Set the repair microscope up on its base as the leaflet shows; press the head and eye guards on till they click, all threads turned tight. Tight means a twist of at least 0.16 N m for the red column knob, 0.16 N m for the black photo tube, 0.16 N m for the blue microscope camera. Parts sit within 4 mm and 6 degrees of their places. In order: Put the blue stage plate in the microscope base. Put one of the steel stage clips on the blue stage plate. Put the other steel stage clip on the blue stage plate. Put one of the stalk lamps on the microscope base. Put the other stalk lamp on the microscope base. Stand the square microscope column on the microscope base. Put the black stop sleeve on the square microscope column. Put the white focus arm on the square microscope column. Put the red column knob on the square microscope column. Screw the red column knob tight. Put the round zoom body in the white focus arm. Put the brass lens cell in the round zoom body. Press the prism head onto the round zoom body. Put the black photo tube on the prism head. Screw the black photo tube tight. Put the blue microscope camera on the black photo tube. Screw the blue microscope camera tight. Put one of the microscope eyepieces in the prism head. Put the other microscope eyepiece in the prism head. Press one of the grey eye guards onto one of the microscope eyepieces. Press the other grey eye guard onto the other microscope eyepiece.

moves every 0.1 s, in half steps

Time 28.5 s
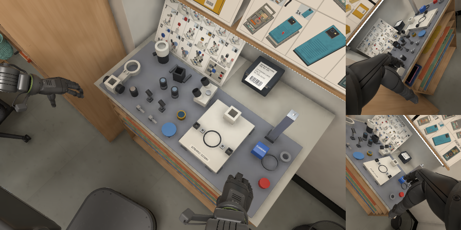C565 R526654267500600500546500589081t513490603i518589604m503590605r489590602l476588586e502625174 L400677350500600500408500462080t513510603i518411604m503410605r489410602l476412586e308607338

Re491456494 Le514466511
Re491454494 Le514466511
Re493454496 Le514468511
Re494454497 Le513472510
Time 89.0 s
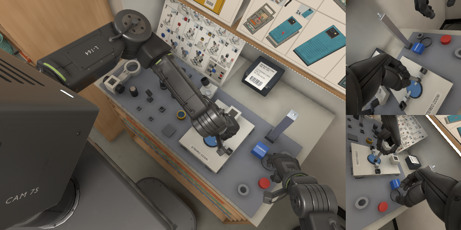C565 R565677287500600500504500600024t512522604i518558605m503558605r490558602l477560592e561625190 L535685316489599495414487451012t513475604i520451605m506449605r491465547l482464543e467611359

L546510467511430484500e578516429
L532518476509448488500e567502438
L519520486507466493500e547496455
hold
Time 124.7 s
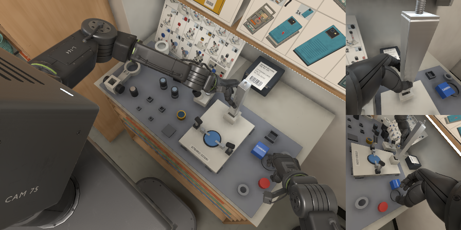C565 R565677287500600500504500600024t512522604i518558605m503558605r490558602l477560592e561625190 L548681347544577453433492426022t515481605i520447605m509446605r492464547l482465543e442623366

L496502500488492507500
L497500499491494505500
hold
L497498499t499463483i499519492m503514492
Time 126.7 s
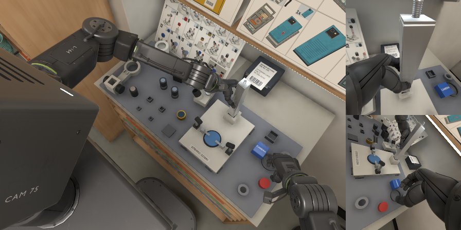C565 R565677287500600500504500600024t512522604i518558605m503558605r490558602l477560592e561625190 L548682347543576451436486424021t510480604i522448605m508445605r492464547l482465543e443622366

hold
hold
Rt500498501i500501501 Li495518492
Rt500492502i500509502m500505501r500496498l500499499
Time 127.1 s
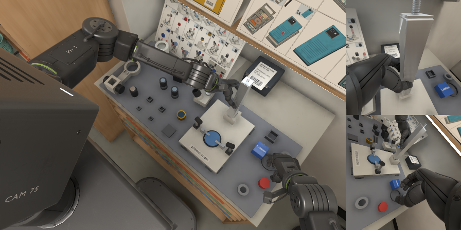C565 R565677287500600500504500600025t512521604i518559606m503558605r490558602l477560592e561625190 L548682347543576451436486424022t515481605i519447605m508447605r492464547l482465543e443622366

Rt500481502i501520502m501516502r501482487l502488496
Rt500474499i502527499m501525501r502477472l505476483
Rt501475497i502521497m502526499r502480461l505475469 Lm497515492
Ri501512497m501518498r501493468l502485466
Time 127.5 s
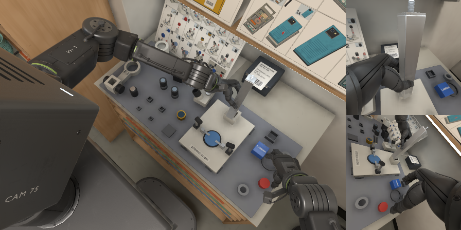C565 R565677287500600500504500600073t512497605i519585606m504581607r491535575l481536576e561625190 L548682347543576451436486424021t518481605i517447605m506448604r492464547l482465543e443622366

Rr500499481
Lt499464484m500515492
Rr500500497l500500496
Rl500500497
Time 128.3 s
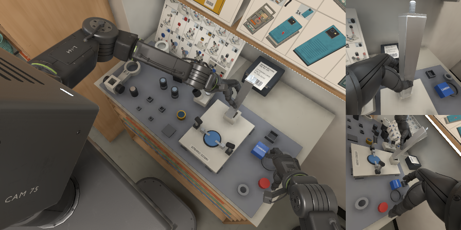C565 R565677287498600501505499600081t513493604i519585606m505588605r491534556l482533550e561625190 L548682347543576451436486424021t515481605i517446605m505447604r492464547l482465543e443622366

R492476547512516523500i500496500m500494500
R488466573517524536500t500504500i501500499m500495500 Lt499465485m499517492
R484458589521532546500m500497500
R481452603523536554500i501503498
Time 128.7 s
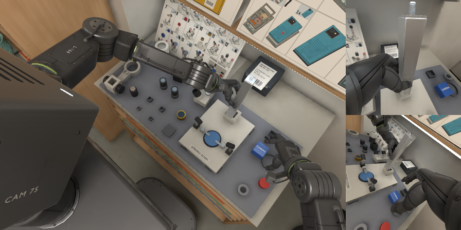C565 R563671300478597512520492598068t513500604i520580607m505580605r492534556l482533550e560631196 L548682347543576451436486424021t513480605i516446605m502447605r492464547l482465543e443622366

R481448610526538557500i500503498 Lt500465485m502519490
R478448614527540559500i500503498
R477450615525540560500t500505501i500506499m500498500
R477452615525540560500t500500501i500508498m500499500 Lm504520489
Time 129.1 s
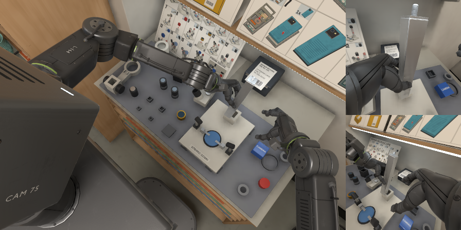C565 R559662320452581533545490589066t513502605i520582606m505579605r492534556l482533550e558641210 L548682347543576451436486424021t512481605i516446605m499448604r492464547l482465543e443622366

R476454613524540558500i500502498
R474464603522538555500t500498500 L497496499
R471476590518532548500i500496499 Li500518493m499516492
R467492572514522534500t500499500i500498500
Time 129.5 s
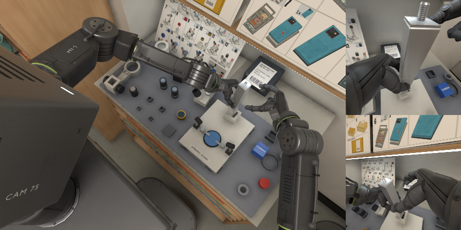C565 R555656339438558553564498577067t513500605i520581605m505578605r492534556l482533550e552650224 L548682347543576451436486424021t506481604i518449604m508446605r492464547l482465543e443622366

R465508554508514521500t500511500i500494501m500494500r500500499l500500499 Lt508463485i500515494m497515493
R465518538t500501500i500498501m500499500r501500500l500501500
R469520526t500509501i500494501m500496500r500500499l500500499 Lt512464485m497517492
Rt500495499i500501499m500504500r500500501l500500501 Li497515493m497519491
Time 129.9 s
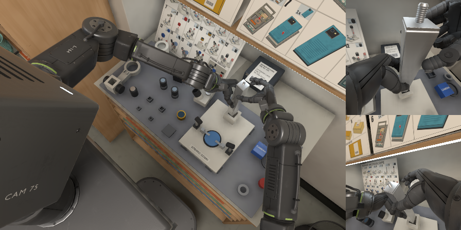C565 R549659346437553557567500574058t513506605i520577606m505575605r492534555l482533550e547654231 L547682347543576451436487424021t506481604i520449605m507446605r492464547l482465543e443622366

R490506506
R496500500t500494499 Lt511463484i497516493
Lt509463484m502520489
hold
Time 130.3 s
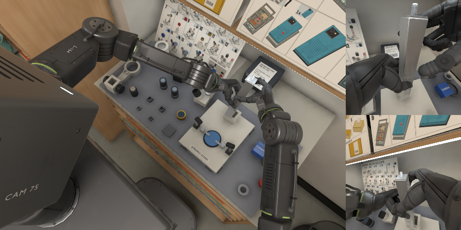C565 R549659346437553557567500574066t512500604i520579605m505579605r492534556l482533551e546655232 L547682347543576451436486424021t514482605i517447605m503448604r492464547l482465543e443622366

Lt503463484m503518490
Lm500516492
hold
hold
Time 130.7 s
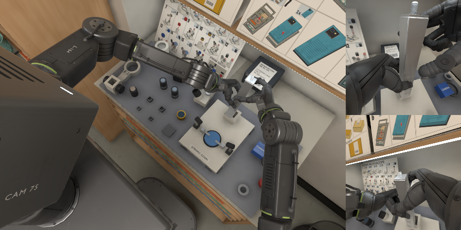C565 R549659346437553557567500574066t512500604i520579605m505579605r492534556l482533551e546655232 L547682347543576451436486424021t514482605i517447605m507448605r492464547l482465543e443622366

Rt500504500i500494500m500496500 Lt501463484m499515492
Rt500505500i500493500m500495500
Rt500505500i500493500m500495500
Rt500505500i500494500m500495500
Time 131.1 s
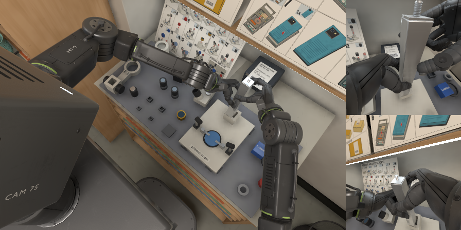C565 R549659346437553557567500574057t513504604i520573605m505574605r492534556l482533551e546655232 L547682347543576451436486424021t511481604i518447605m508447605r492464547l482465543e443622366

Rt500505500i500494500m500495500
Rt500505500i500494500m500495500 Lt507464484m496516492
Rt500504500i500495500m500495500
Rt500504500i500495500m500495500 Lt509464485m496517492
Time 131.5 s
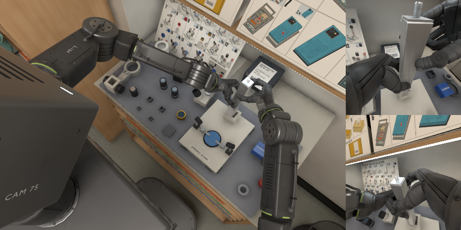C565 R549659346437553557567500574044t513510604i519565605m505568605r492534556l482533551e546655232 L547682347543576451436486424021t509481604i518447605m507446605r492464547l482465543e443622366

Rt500504500i500496500m500495500 Lt509464485m497518491
Rt500504500i500496500m500495500
Rt500504500i500501500m500495500 Lm500519490
Rt500504500m500495500
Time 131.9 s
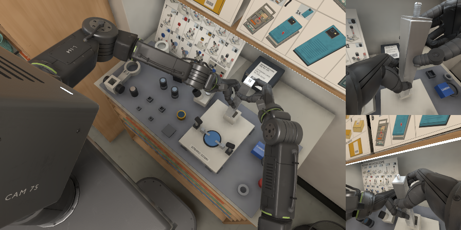C565 R549659346437553557567500574037t513514604i520564605m505563606r492534556l482533551e546654232 L547682347543576451436487424021t513482605i517448605m499449604r492464547l482465543e443623366

Rt500504500m501500500 Lm503518490
Rt500504500 Lt504462484m505518489
Rt500504500 Lm503517490
Rt500504500 Lm498514493
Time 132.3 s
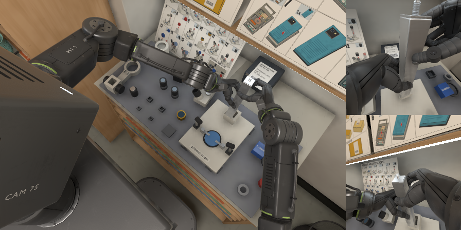C565 R549659346437553557567500574034t513518605i520565605m506564606r492534556l482533551e546655232 L547682347543576451436487424021t514482605i517448605m504449604r492464547l482465543e443623366

Rt500504500 Lm500515493
Rt500504500 Lm501516492
Rt500504500
Rt500504500 Lm498515493
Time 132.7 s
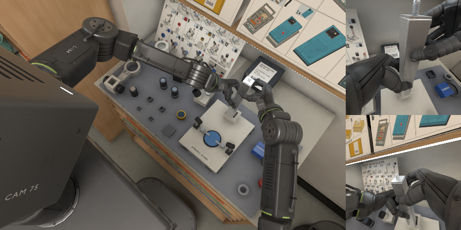C565 R549659346437553557567500574029t513523605i520565605m506564605r492534556l482533551e546655232 L547682347543576451436487424021t513482605i518448605m508448604r492464547l482465543e443622366

Lm497513494
Rt500503500
Rt500504500 Lm499516492
Rt500501499m499498499
Rt500508497i500495499m499494498r500500498l500500498
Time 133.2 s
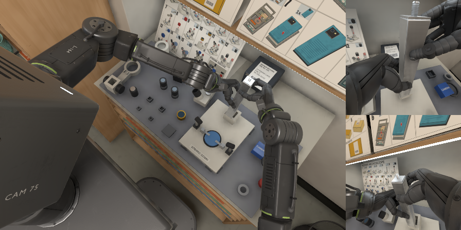C565 R549659346437553557567500574026t513526605i520565605m505564605r492534556l482533551e546655232 L547682347543576451436487424022t512482605i517448605m505448605r492464547l482465543e443622366

Rt501516494i500491499m499490497l501500498
Rt502519493i499490499m500489497r500500497
Rl501500498
Rr500500498
Rr500500498l500500498
Rr500500498l500500498
hold
Rr500500498l500500498
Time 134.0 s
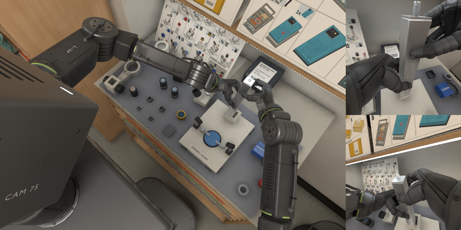C565 R549659346437553557567500574023t513527604i519563605m505562605r492533550l482533545e546655232 L547682347543576451436487424022t512482605i517448605m505448605r492464547l482465543e443622366

hold
hold
Rr500501498l500501498
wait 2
R499494498 L497494499
R499492498r499501499l500501500 L497492499
R495492496502504496500 L499492498501502497500
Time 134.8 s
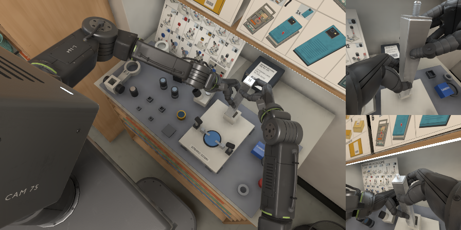C565 R549659346437553557567500574023t513527604i519563605m505562605r492535548l482534543e546654232 L547681347543576451436487424022t512482605i517448605m505448605r492464547l482465543e443622367

R494494494503506493500 L499494498503504493500
R490496492505508490500 L500496496504508491500
R489498493504508488500 L498498497504508488500
R489498493506508487500 L499498498506510487500
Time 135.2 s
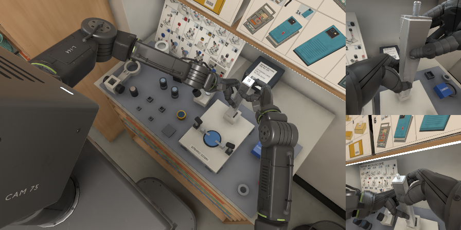C565 R548658346442555561570495571023t513527604i519563605m505562605r491535547l482535543e544656230 L548681347544575450433491426022t512482605i517448605m505448605r492464547l482465543e442623366

R489498493504508488500 L499498498506508487500
R491498494504506491500 L499498498504506491500
R494498494503506493500 L499498498503504493500
hold
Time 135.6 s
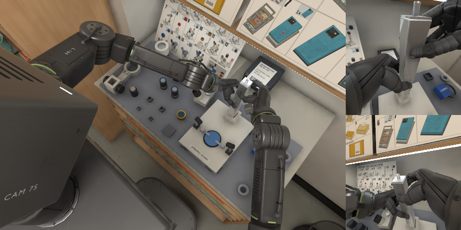C565 R547658345448557564572489568023t513527604i519563605m505562605r491535547l482535543e541658229 L548681347547573451430497429022t512482605i517448605m505448605r492464547l482465543e441625366

hold
L499498498
hold
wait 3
L498498497
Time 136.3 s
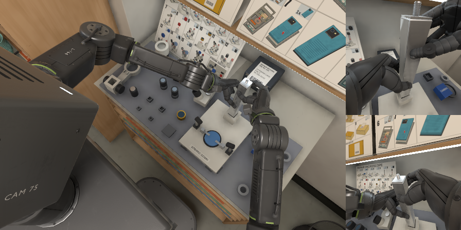C565 R547658345449557565573489567023t513527604i519563605m505562605r491535547l482535543e541658229 L548681347547573451429498429022t512482605i517448605m505448605r492464547l482465543e440625366

hold
hold
R497500499501498497500 L498498497499498498500
L498500497
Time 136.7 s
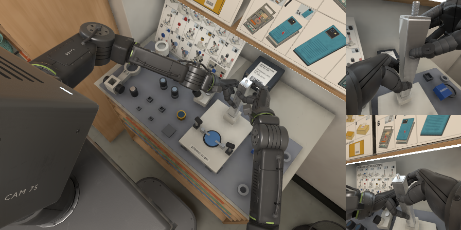C565 R547659345449557564573488568023t513527604i519563605m505562605r491535547l482535543e541658229 L548681347548573451430498429022t512482605i517448605m505448605r492464547l482465543e440626366

R499502498499498498500 L498502497499498498500
R498502497 L499502498
R498502497 L499502498
R499504498 L499504498
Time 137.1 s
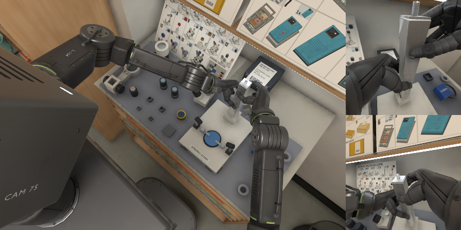C565 R547659345449558564572488568023t513527604i519563605m505562605r491535547l482535543e541658229 L548682347548572451430498429022t512482605i517448605m505448605r492464547l482465543e440627365

R499506498 L499504498
R499506498 L499506498
R498506497
R499506498t501517494i499490498m500491498r500501499 L499506498
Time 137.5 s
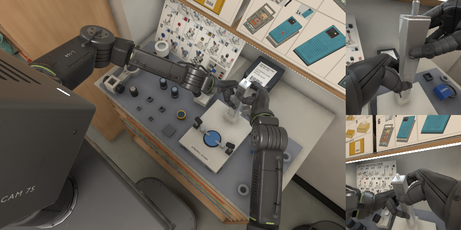C565 R547660345449557564572488568023t513527604i519563605m506562605r491535547l482535543e541658229 L548682347549572451430498429022t513482605i517448605m505448605r492464547l482465543e440627365

L499506498
Lt503462484
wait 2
R499500498 L499500498
R499496498 L499496498
R500494500
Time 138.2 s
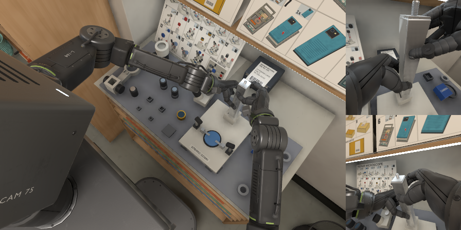C565 R547660345449557564572488568023t514527604i519563605m506562605r491536547l482535543e541658229 L548682347548572451430498429022t512482605i517448605m505448605r492464547l482465543e440627365

R498492501 L497494499
L497494499
hold
L497496499
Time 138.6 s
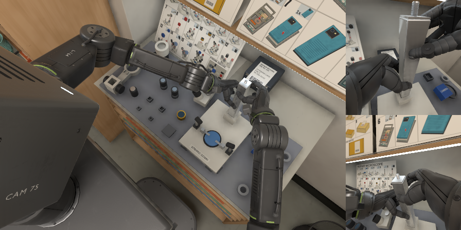C565 R547659345449558564572489568023t513527604i519563605m506562605r491536547l482535543e541658229 L548682347548572451430498429022t512482605i517448605m505448605r492464547l482465543e440627365

hold
hold
hold
R497498499
R498498501 L497498499
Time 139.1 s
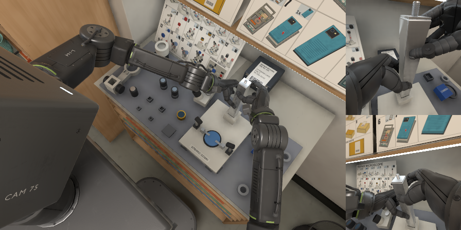C565 R547659345449558564572489568023t513527604i519563605m506562605r491536547l482535543e541658229 L548682347548572451430498429022t512482605i517448605m505448605r492464547l482465543e440627365

R498500501 L497500499
R497500499
L497500499
R497500499 L497500499
hold
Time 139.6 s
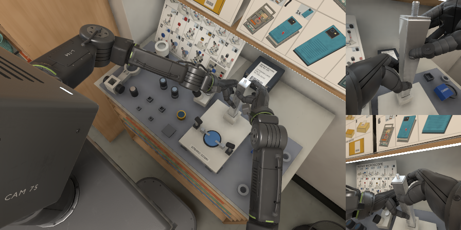C565 R546660346449558564572489568023t513527604i519563605m506562605r491536547l482535543e541658230 L548682347548572451430498429022t512482605i517448605m505448605r492464547l482465543e440627365

R499500498 L499500498
R498502497t500517494i500491498 L498502497
hold
hold
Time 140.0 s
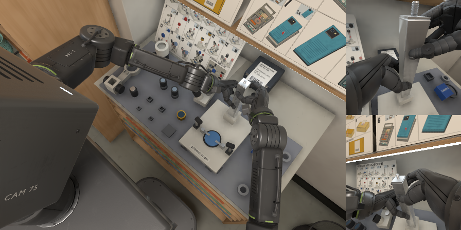C565 R546660346449558564572489568023t513527604i519563605m506562605r491536547l482535543e541658230 L548683347548572451430498429022t512482605i517448605m505448605r492464547l482465543e440627365

hold
R499498498
L499498498
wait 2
R501502494503498501500 L498500497501500502500
R503504493 L500504496502498503500
R503510493503498501500 L500510496e511502498
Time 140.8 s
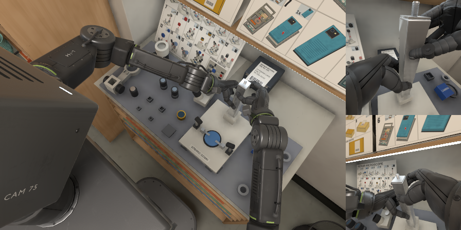C565 R547661345448557564572488569023t513527604i520563605m506562605r491536547l482535543e541658229 L548683347548573451430498428022t512482605i517448605m505448605r492464547l482465543e440628365

R501514494 L500512496e510504496
R498518497 L499518498e509508495
R499520498 L499520498e506512491
R497524499 L497522499e506514491
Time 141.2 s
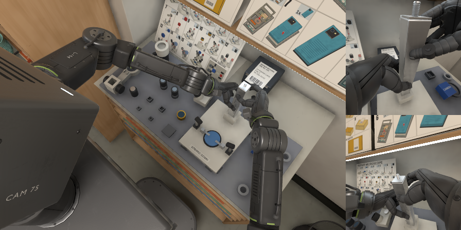C565 R547664345448556564572488569023t513527604i520563605m506562605r491536547l482535543e541659228 L548686347548574452431498428022t512482605i517448605m505448605r492464547l482465543e441629364

R499522498 L497524499e506512491
R498522497 L496522498e506512491
R498518497 L498518497e505510492
R499514498 L499514498e506508494
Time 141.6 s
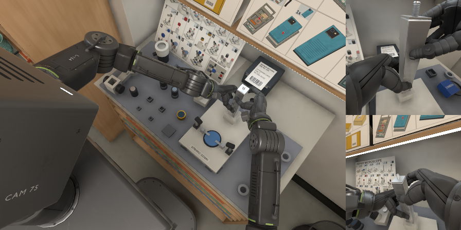C565 R547667345448556564572488569023t513527604i520563605m506562605r491536547l482535543e540659227 L548690347548574452431498428022t512482605i517448605m505448605r492464547l482465543e442631362

R499508498 L499510498e507506496
R499506498 Le505504497
L497504499
hold
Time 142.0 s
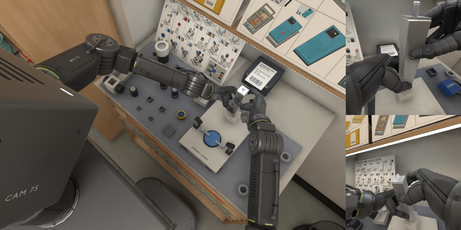C565 R547669345448556564572488569023t513527604i520563605m506562605r491536547l482535543e540659227 L548692347548574452431498428022t512482605i517448605m505448605r492464547l482465543e442632362

hold
hold
R497500499t501513496i500493499m499493498 L499500498502500499500t503470490i500513495m500512494
Rt500504499i500498500m500498500 Lt501489498i500505499m500504498
Rt500499500i500501500m500501500 Lt500501500i500499500m500499500
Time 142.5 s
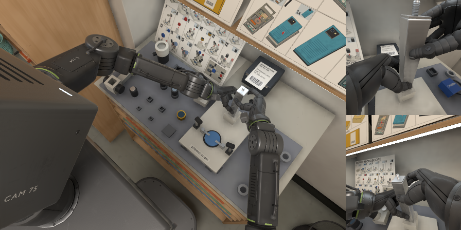C565 R547670345448556564572488569024t513526604i520563605m505562605r491536547l482535543e540659227 L548692347548574452431498428022t512483605i518447605m506447604r492464547l482465543e442633362

R499498498t500499500i500501500 Li499499500m499499500
Rt500498500i500502500m500502500 L499498498t500501500i499498500m499498500
R501494494t500498500i500502500m500502500 Lt500501500i499498500m500498500
R512484481t500492500i500506500m500506500r500499501l500500501 L497496499t500504499i500494500m500493500r500501501l500500501
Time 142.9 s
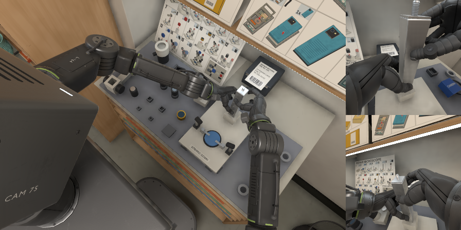C565 R547669345448556564571488569029t513523604i520566605m506565605r491536547l482535543e540659227 L548692347548574452431498428028t512485605i516445605m505445605r492464547l482465543e442633361

R524470467500498500500t500489500i500505500m500505500l500499503 L494494501t500508499i501488500m500488500r500502503l500500502
R533462447499490491500i500503500m500502500r500498505 L486480511t500510499i502483500m500484500r500501505l500502504
R536456433496478482500i500499500m500499500r500499504l501498505 L475464520t500512500i502482500m500483500l500501502
R533458416494464466500t500497500i500497500m500498500l501499503 L465448531t500508500i502489500r500500502l501502504e471450534
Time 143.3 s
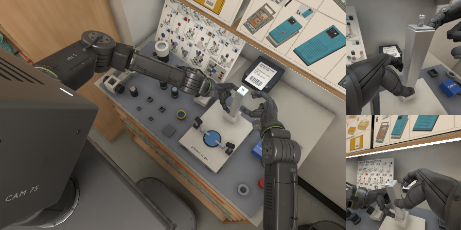C565 R553663336447561559565485574043t513513604i520569605m506568605r491534551l482533547e547654220 L546688349548574453431499428058t512497604i518426605m505426605r492466551l481466546e439631363

R528462403491452454500r500500502l500500502 L459442537r500500503l501501503
R522466395491444447500r500500502l500500502 L452452544502498503500t500501500i501499500l501501503
R518468391493440443500 L445472548506494506500r500500503
R517470389496438444500r500500502 L432492558511490510500l500500501
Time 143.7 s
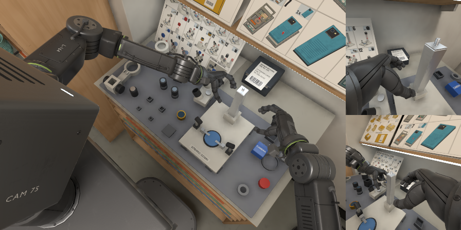C565 R557659320452577542538474589042t513512604i520567605m506567605r491534553l482533549e560638206 L539682356548575454432499427063t512499604i520423605m505423605r492466554l482467549e432623369

R514472388498438443500r500500502 L421508570515486512500
R514472388499438444500 L412520578516482514500r500500501
R512474389501438443500 L406528584517482516500e442484505
R511476395503442447500 L403530587516480518500
